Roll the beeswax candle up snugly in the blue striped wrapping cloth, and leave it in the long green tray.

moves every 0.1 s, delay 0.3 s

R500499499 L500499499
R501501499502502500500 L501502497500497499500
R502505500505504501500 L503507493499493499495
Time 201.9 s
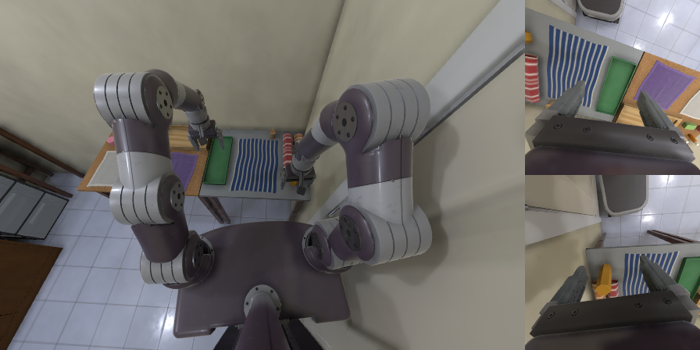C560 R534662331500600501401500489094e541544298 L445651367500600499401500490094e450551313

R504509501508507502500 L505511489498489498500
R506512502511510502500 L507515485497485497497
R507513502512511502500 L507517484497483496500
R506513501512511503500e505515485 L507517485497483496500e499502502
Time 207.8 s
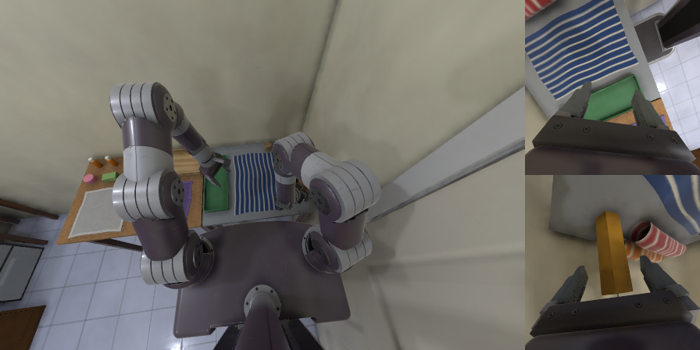C560 R551702349546568557422500562094e522596319 L457678345525597495454507412073e447559319

hold
hold
R500499499500500500460
R500500499500500500460
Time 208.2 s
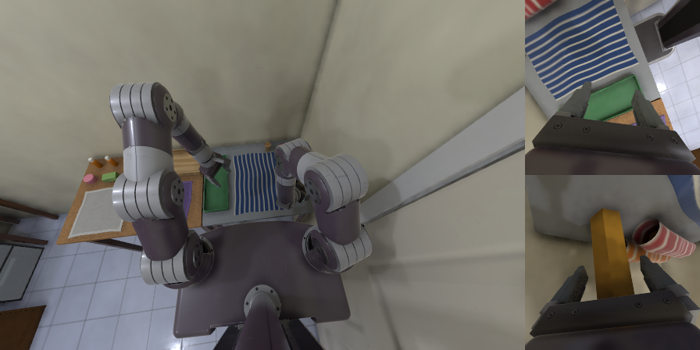C560 R553707352548564560422500563094e523601321 L457678345525597495454507412073e446559319

R500500499500500500460
R500500499500500500460
R500499499500500500490
R500499499500500500490
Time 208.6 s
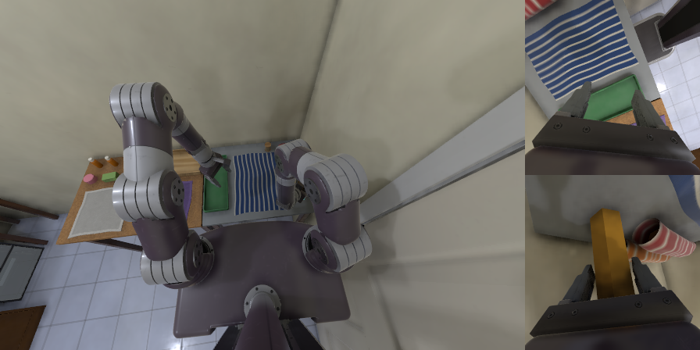C560 R553707353548564560422500563056e523601321 L457678345525597495454507412073e447559319

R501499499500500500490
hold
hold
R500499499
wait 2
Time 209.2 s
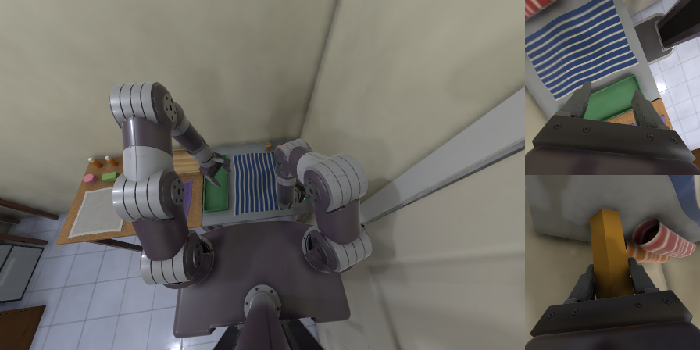C560 R553707352549564559422500563056e523601321 L457678345525597495454507412073e447559319

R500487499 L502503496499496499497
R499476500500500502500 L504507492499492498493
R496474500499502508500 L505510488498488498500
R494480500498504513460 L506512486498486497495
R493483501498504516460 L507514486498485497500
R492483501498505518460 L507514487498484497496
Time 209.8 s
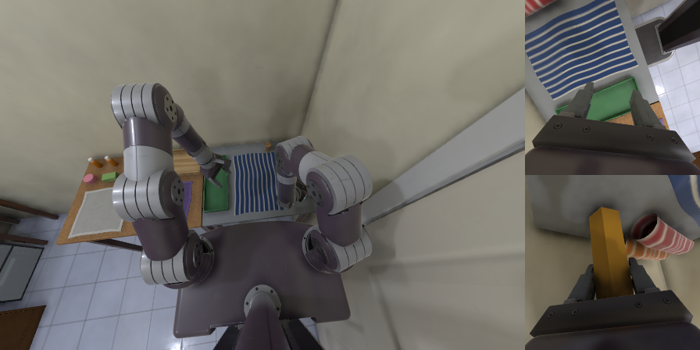C560 R553700352545567558423497564058e525592320 L459681342528596496463506407066e446561319

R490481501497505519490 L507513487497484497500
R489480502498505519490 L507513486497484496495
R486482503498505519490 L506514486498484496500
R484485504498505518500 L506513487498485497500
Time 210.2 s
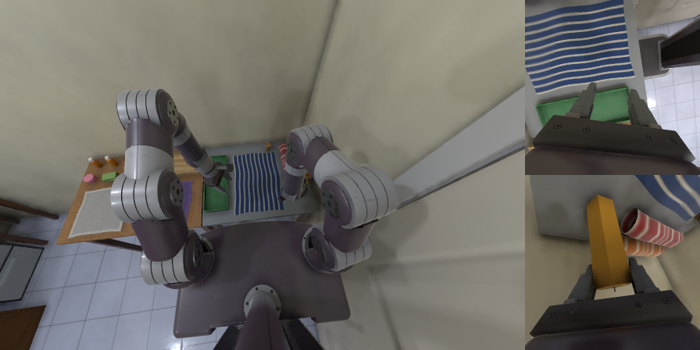C560 R549694353533578554429483568056e533578316 L461687338532595499483504402057e445565320

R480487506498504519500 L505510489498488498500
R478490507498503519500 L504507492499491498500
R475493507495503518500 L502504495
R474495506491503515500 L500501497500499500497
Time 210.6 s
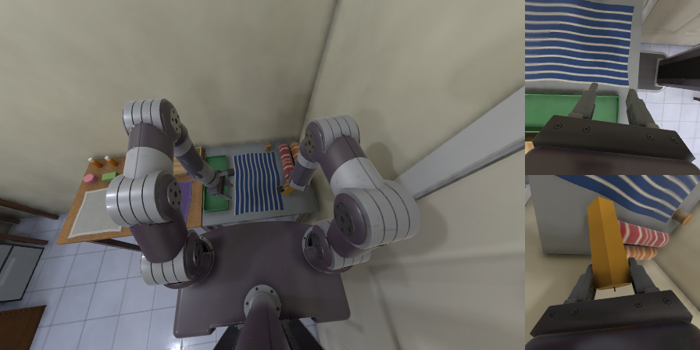C560 R543687354513586549440468574056e539569310 L464693333536593503506501400052e445570320

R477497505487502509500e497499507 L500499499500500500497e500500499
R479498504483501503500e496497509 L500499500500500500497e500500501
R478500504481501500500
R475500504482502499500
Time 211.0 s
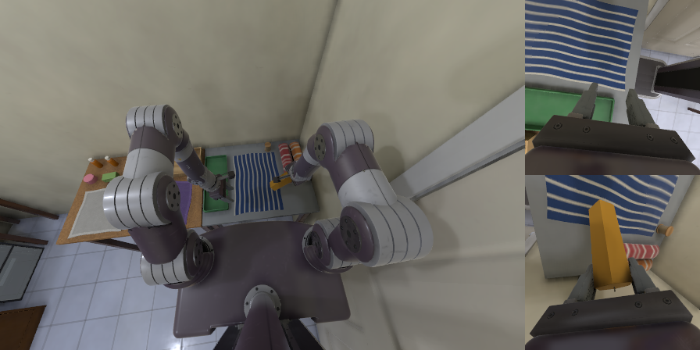C560 R532685357494593536452466581056e540569308 L465695331537593504511500401049e445572319

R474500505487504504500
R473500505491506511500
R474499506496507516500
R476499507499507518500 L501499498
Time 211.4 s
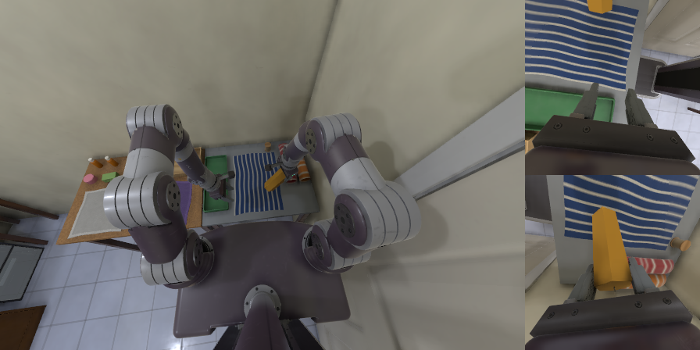C560 R524686359496599513454487588056e535571315 L465694331537593504512500401049e445572319

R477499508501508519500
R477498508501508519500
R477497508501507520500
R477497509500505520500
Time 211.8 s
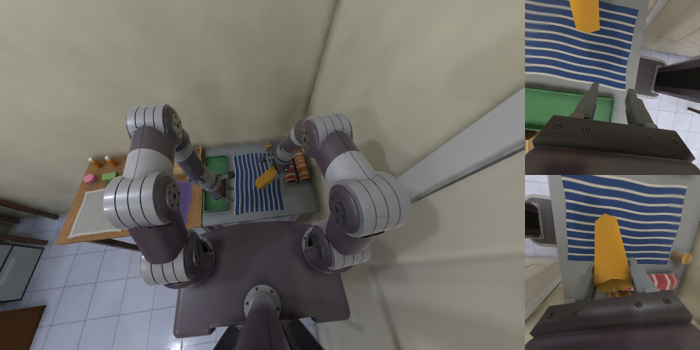C560 R513687361476597508466484593056e537576316 L465694331537593504511500401049e445571319

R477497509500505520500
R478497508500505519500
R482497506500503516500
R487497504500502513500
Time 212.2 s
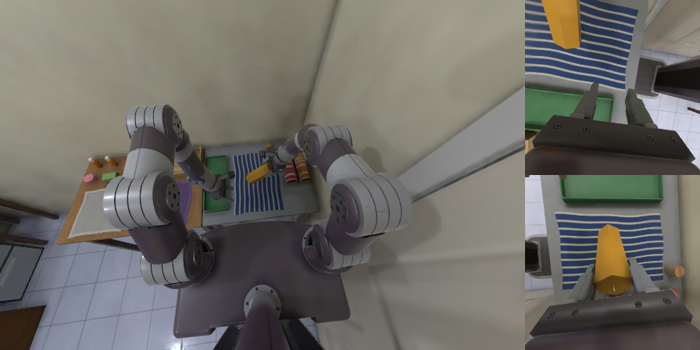C560 R501686366448585511481476595056e539584316 L465694331537593504511500401049e445571319

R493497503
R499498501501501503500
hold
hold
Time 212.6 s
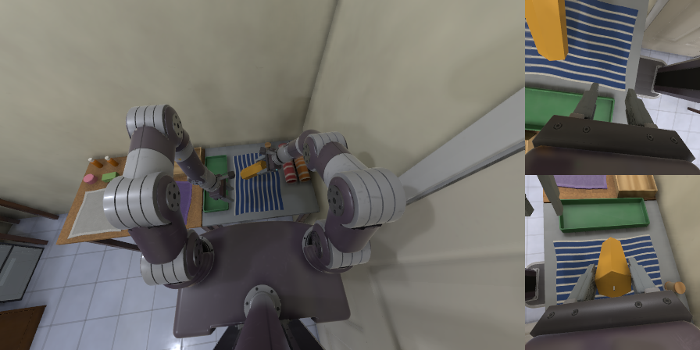C560 R495686367435575512489475596056e540589317 L465694331537593504511500401049e445571319

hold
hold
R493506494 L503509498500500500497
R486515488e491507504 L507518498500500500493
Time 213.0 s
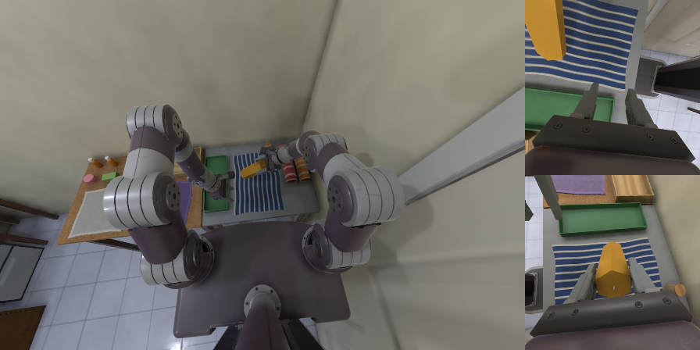C560 R495686368434574513489474596056e540589317 L465694331537593504511500401049e445571319

R482521485 L508523498
R484521487 L508523498501500500496
R490519492 L508523498
R497517495e496513508 L509524497500501500496
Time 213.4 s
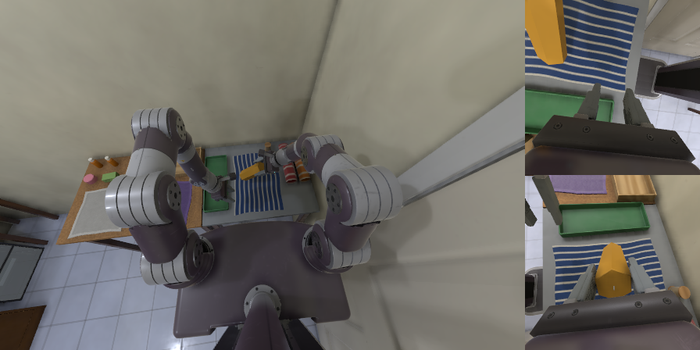C560 R491690365434574513489474596056e537592318 L467699331537593504511500401042e447577321

R505514499 L508523497
R512512501 L507519498
R517514502 L504510499
R518515503
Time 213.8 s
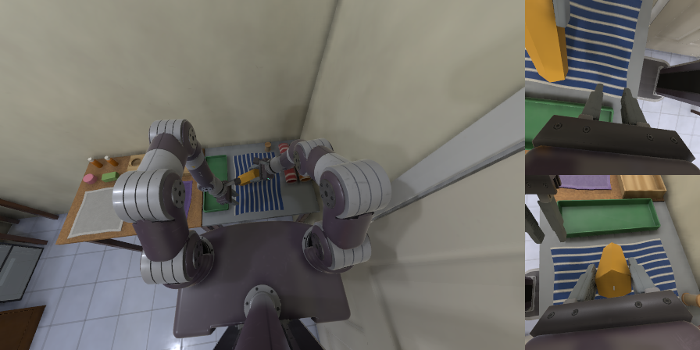C560 R488698363434574513489473596056e535597320 L471711330537593503510499401034e450587323

R517515503 L500500499
R517516504
R516517504
R515518505
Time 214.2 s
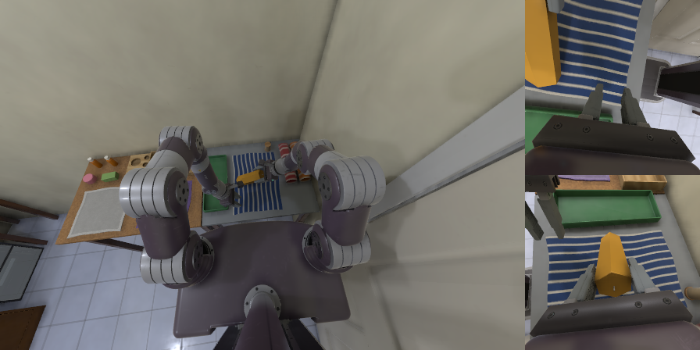C560 R495704365433573513489474596056e539602323 L472713330537593503510500401034e450590323

R514519505500501499500
R512519505
R510518505
R508517504
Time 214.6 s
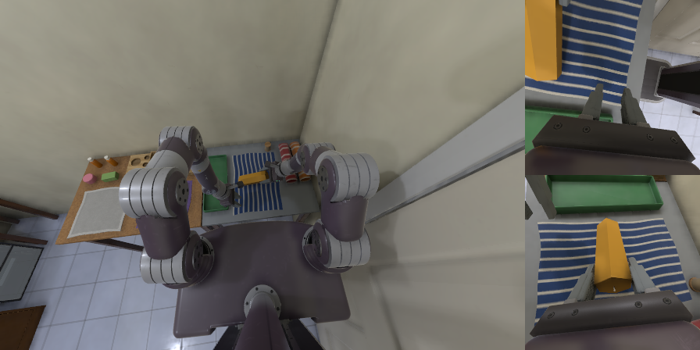C560 R500711367433573513489474596056e543610326 L472713330537593504510500401034e450590323

R505510502
hold
hold
hold
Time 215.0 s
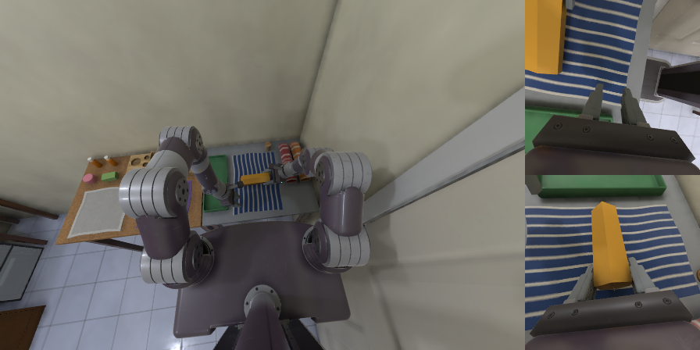C560 R504719369433573513490474596056e545617328 L472713330537593504510500401034e450590323

R500501500500500499500
R501503500
R501505500
R501505500
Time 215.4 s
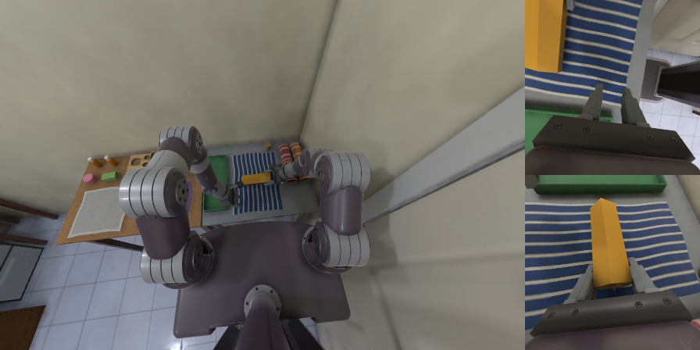C560 R504719369433573513490474596056e545617328 L472713330537593504510500401034e450590323

R501505500
R500506499
R500506499
R500506499
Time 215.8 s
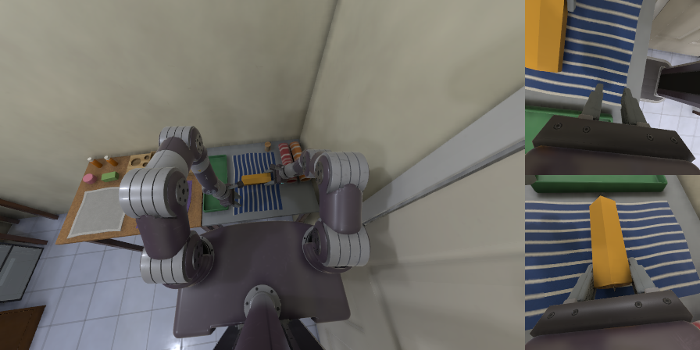C560 R505721370432573513490474596056e546619328 L472713330537593504510500401034e450590323

R501505500
R500505500
R500499499500500500500
R500499499501500499500
